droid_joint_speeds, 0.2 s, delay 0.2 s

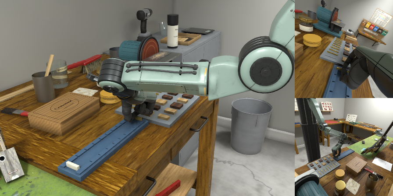R joints -17 23 64 -45 -93 116, 649 6 27, 22 -13 -97, -10 -99 11, 0, tips 22 47 129, 25 63 131, 8 55 75, -13 51 68. Torso joints 809. Base. Camera 151 649 463, 52 -75 -41, -83 -56 -2

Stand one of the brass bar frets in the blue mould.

[0.01, 0.00, -0.02, 0.00, 0.02, 0.01, 1.00, 0.000, 0.000, 0.000, 0.000, 0.000, 0.000, 0.000, 0.000, 0.000, 0.000, 0.000, 0.000, 0.000, 0.000, 0.000, 0.00]
